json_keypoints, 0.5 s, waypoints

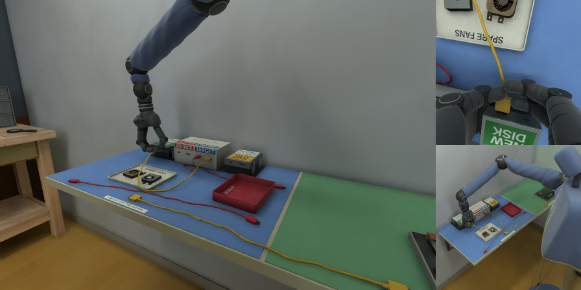R 834 -213 51, -4 -13 -99, 38 92 -13, 1, tips 0 -15 160, 15 3 160, -15 15 161. Base. Camera -88 -477 332, 97 -2 -26, -1 -100 2
{"arm": {"points": [839.2, -197.5, 169.6, 829.9, -222.4, 52.1, 838.0, -202.9, 49.3], "thumb": [0.0, -15.1, 159.6], "index": [15.2, 2.6, 159.9], "middle": [-15.2, 14.8, 161.2]}, "base": [0.0, 0.0, 0.000]}

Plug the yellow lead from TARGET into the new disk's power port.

{"arm": {"points": [841.8, -200.2, 167.2, 832.7, -224.5, 49.7, 840.3, -206.2, 47.0], "thumb": [0.0, -8.9, 156.3], "index": [15.2, 0.3, 158.4], "middle": [-15.2, 7.9, 158.2]}, "base": [-0.1, 0.0, -0.001]}
